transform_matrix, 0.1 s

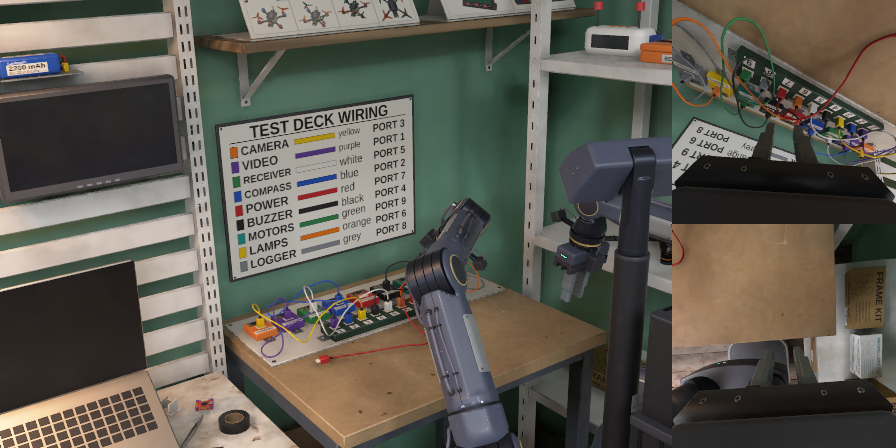R 288 -236 130, 21 0 -98, 0 -100 0, 27. L 604 -73 125, 68 9 -73, -33 92 -20, 26. Base. Camera -767 988 821, 81 -49 -32, -53 -84 -5
right matrix: 0.979 0.001 0.206 0.288 0.001 -1.000 0.002 -0.236 0.206 -0.002 -0.979 0.130; gripper: 0.027
left matrix: -0.653 -0.328 0.682 0.604 -0.374 0.923 0.086 -0.073 -0.658 -0.199 -0.726 0.125; gripper: 0.026
base: 0.000 0.000 0.000

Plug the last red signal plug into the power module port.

left matrix: -0.391 -0.638 0.663 0.595 -0.733 0.652 0.195 -0.036 -0.557 -0.410 -0.722 0.140
